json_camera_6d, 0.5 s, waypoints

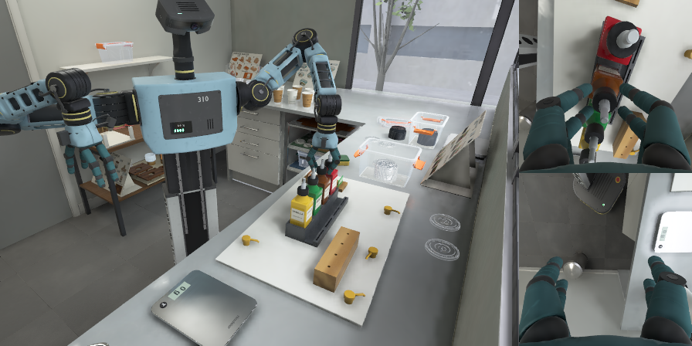R -427 -1 811, 0 89 45, 84 25 -48, 112, tips 19 -66 131, 19 66 131, -19 66 131, -19 -66 131. L 219 -19 1109, 0 89 45, 95 14 -27, 35, tips 19 26 131, 19 -25 131, -19 -26 131, -19 26 131. Base. Camera 667, 0 -89 -45
{"right": {"position": [-0.427, -0.001, 0.811], "rotation": [0.540, -0.378, 0.752, 0.842, 0.245, -0.481], "gripper": 0.112, "thumb": [0.019, -0.066, 0.131], "index": [0.019, 0.066, 0.131], "middle": [-0.019, 0.066, 0.131], "ring": [-0.019, -0.066, 0.131]}, "left": {"position": [0.219, -0.019, 1.109], "rotation": [0.299, -0.426, 0.854, 0.954, 0.136, -0.266], "gripper": 0.035, "thumb": [0.019, 0.026, 0.131], "index": [0.019, -0.025, 0.131], "middle": [-0.019, -0.026, 0.131], "ring": [-0.019, 0.026, 0.131]}, "base": [0.000, 0.000, 0.000]}

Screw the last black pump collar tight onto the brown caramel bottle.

{"right": {"position": [-0.427, -0.001, 0.811], "rotation": [0.540, -0.378, 0.752, 0.842, 0.245, -0.481], "gripper": 0.112, "thumb": [0.019, -0.066, 0.131], "index": [0.019, 0.066, 0.131], "middle": [-0.019, 0.066, 0.131], "ring": [-0.019, -0.066, 0.131]}, "left": {"position": [0.219, -0.019, 1.109], "rotation": [-0.781, -0.283, 0.557, 0.624, -0.345, 0.701], "gripper": 0.032, "thumb": [0.019, 0.024, 0.131], "index": [0.019, -0.024, 0.131], "middle": [-0.019, -0.024, 0.131], "ring": [-0.019, 0.023, 0.130]}, "base": [0.000, 0.000, 0.000]}
